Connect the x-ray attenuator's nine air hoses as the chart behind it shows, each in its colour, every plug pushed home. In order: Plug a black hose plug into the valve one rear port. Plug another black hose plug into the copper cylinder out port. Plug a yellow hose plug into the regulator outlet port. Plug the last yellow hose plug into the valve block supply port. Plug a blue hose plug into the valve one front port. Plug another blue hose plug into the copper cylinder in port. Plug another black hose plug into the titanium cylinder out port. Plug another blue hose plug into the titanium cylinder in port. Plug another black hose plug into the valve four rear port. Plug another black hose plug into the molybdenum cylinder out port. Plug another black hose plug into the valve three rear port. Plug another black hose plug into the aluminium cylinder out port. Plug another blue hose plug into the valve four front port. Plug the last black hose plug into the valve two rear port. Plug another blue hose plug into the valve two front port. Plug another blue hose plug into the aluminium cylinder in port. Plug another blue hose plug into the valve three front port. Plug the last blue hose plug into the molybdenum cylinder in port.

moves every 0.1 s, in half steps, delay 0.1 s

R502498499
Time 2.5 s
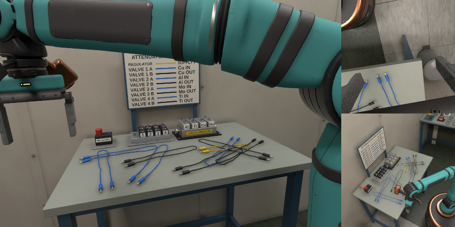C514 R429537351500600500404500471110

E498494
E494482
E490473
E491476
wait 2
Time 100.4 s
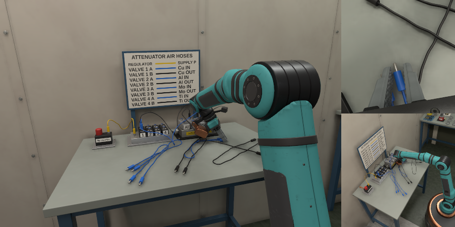C514 R564595483554584489480500402012

R498498498
hold
hold
hold
R500498498500500502510
R500498498500500502508
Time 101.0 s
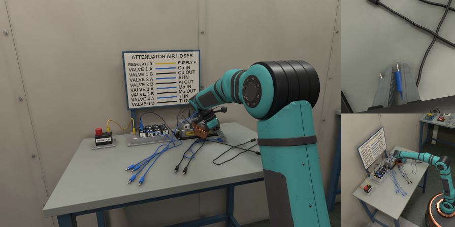C514 R564595483554584489480500402011

R500498498
hold
R496498499
R490496500
R482496502
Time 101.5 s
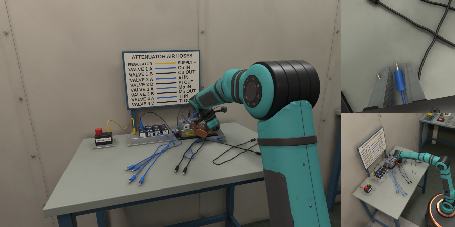C514 R564596483553584489480500402019

R478496502
R480498502
hold
hold
hold
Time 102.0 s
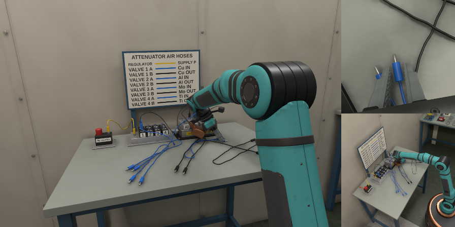C514 R560596484553584489480500402019

hold
hold
R500498498500500500481
hold
hold
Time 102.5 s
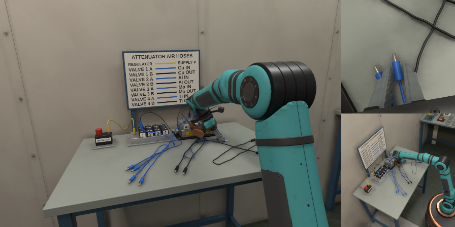C514 R560596484553584489480500402012

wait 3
R500484498
R498466498
R496432499504506509500
R493406497506514521500
R487394499513528542500
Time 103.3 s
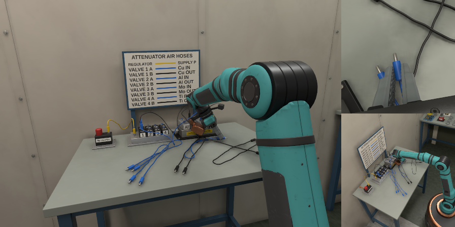C514 R560590484551585489479500402011

R479400499519538557500
R467414501526546567500
R457426504532548572500
R447436506538550573500
R441442510542550571500
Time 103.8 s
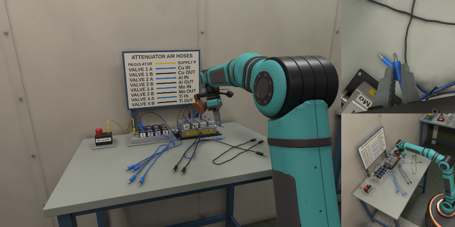C514 R555573484513599494454501411011

R437450515547552568500
R434456519552550564500
R433468528557552562500
R434476536561550558500
R436486546566552553500
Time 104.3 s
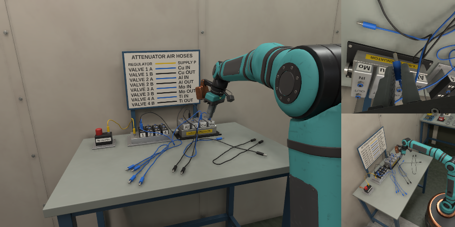C514 R542565488474592528427500431011

R441494558567550548500
R445504571562546540500
R447512583554540531500
R454516587537528519500
R459516580
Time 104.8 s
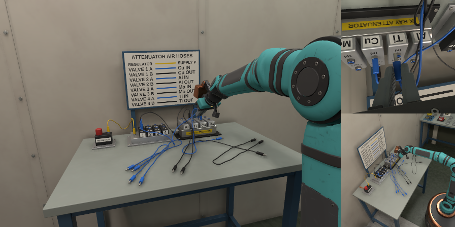C514 R531565501466564569410500456011

R470510561
R479504543505502502500
R488502523
R493498510
hold
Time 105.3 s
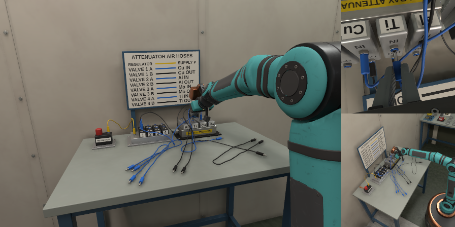C514 R527567512468558574408500460011

hold
hold
R501500498
R501502498
R501508498
